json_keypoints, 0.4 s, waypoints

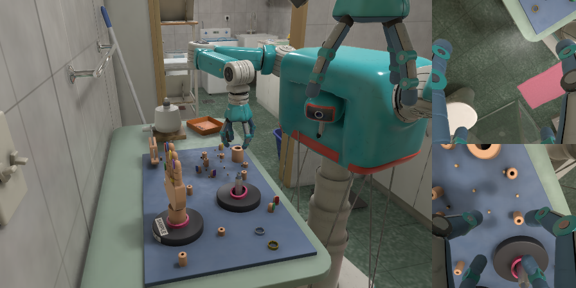R 343 -86 133, 0 0 -100, -4 100 0, 61, tips 0 -38 123, 37 0 123, 0 37 123, -37 0 123. L 432 407 430, 0 0 -100, 0 -100 0, 126, tips 0 73 123, 73 0 123, 0 -73 123, -73 0 123. Base. Camera 767 699 526, -37 -83 -41, -91 41 -1
{"right": {"points": [343.4, -86.4, 253.4, 345.2, -126.7, 133.2, 341.5, -45.3, 133.6], "thumb": [0.0, -37.9, 123.2], "index": [36.9, 0.0, 123.1], "middle": [0.0, 37.0, 123.2], "ring": [-36.9, 0.0, 123.3]}, "left": {"points": [432.6, 407.2, 550.3, 432.4, 334.0, 430.5, 432.4, 480.1, 430.2], "thumb": [0.0, 72.7, 123.1], "index": [72.8, 0.0, 123.1], "middle": [0.0, -72.8, 123.1], "ring": [-72.8, 0.0, 123.1]}, "base": [0.0, 0.0, 0.000]}

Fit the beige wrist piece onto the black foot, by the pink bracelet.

{"right": {"points": [299.8, -171.1, 221.6, 300.7, -212.1, 101.7, 298.3, -130.5, 101.6], "thumb": [0.0, -37.3, 122.9], "index": [38.1, 0.0, 122.8], "middle": [0.0, 37.5, 123.6], "ring": [-37.5, 0.0, 123.7]}, "left": {"points": [432.6, 407.1, 550.4, 432.5, 333.9, 430.4, 432.5, 480.0, 430.3]}, "base": [-0.2, 0.0, -0.001]}
